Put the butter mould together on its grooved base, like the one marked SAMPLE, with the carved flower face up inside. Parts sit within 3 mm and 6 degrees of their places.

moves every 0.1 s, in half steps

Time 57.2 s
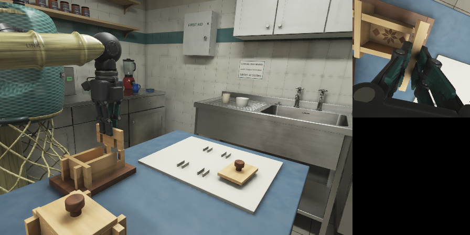C515 R449551402500600500556500583012e359504322

R500504500
R502504501
R500506500
R500508500499500502500
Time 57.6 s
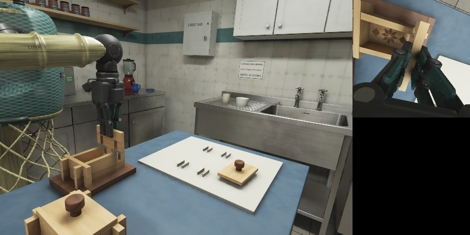C515 R449552401499600500556501583012e360503322

R500510500
R499510502
R499510502
R499508502
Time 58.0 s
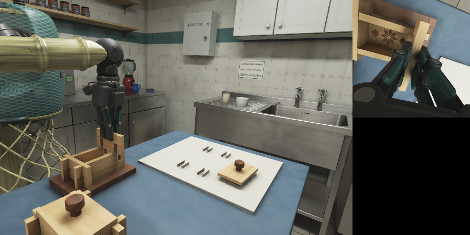C515 R449555401498600499556501583012e360503322

R499510502
R499510502
R499510502
R499510502
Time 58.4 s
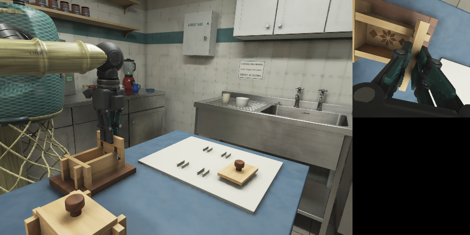C515 R449557401498600500556501583012e360503322

R499510502
R499510502
R500510500
R500510500
